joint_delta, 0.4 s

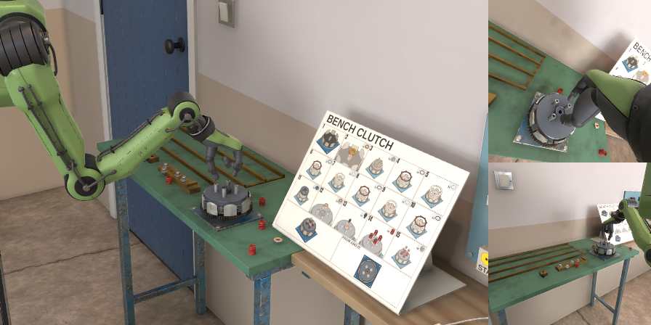R joints 14 -5 114 -90 -8, 528 -117 116, 3 1 -100, 99 13 3, 20, tips 15 22 124, 15 71 125, 6 43 74, -10 40 66. Torso joints 714. Base. Camera 150 -1691 844, 24 89 -40, 97 -26 1

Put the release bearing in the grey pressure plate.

R500500506499502502t500498501i500503501m500500500r500500500 B500500500
